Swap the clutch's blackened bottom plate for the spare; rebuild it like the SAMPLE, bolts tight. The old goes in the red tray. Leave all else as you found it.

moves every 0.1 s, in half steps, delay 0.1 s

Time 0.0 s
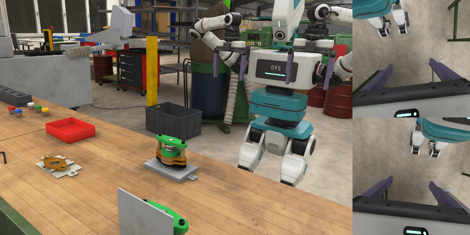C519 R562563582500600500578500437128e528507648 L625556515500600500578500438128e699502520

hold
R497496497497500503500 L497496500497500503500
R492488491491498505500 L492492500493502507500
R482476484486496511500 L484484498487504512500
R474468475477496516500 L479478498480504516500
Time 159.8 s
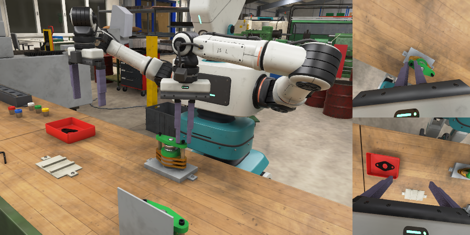C519 R426566476500600500579500439128e420521548 L505582431500600500400500492019e571522395

L500498500500390500500
L500500500500390500500e508470514
L500500500500390500500
L501500501500392500500e508468517
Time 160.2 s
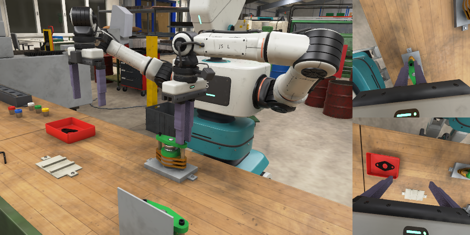C519 R426566476500600500579500439128e420521548 L505582431500600500439500421019e573516398

L500500500500392500500
L500500500500390500500e507468521
L500500500500390500500
L500498500500390500500e506466524
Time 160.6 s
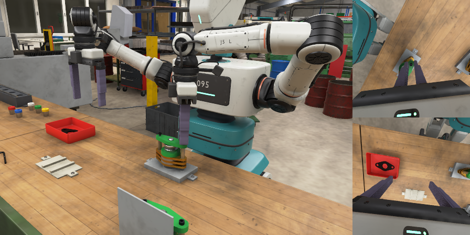C519 R426567476500600500579500439128e420521548 L505582431500600500517500401019e574509402

L500498500500390500500
L500500500500390500500e505466528
L500500500500390500500
L500500500499390501500e505466534
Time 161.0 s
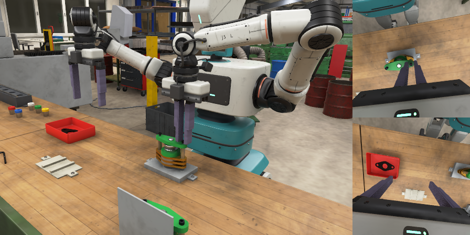C519 R426566476500600500579500439128e420521548 L506582431500600500584500446019e575501407

L500500500499390501500
L500500500500390500500e502480523
L500500500501392501500e501494507
L500500500500396500500e501494507
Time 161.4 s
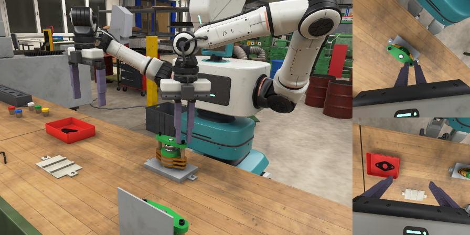C519 R426566476500600500579500439128e420521548 L505582431500600500597500525019e576495414

L500500500500416500500
L499500501500442500481
L500500500500468500500
L500500500500486500500
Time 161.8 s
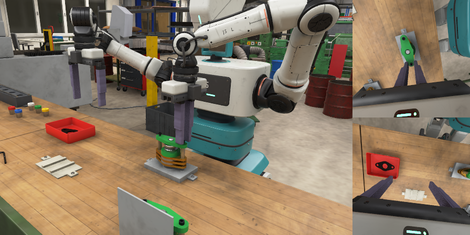C519 R426566476500600500579500439128e420521548 L505582431500600500569500572019e576493416

L500500500500494500500
hold
hold
hold
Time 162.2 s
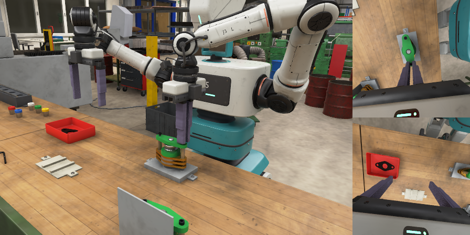C519 R426566476500600500579500439128e420521548 L505582431500600500566500575009e576493417

hold
L500500500500546500500
L500500500500592500500e501528466
L500500500500610500500
L500500500500610500500e500534465
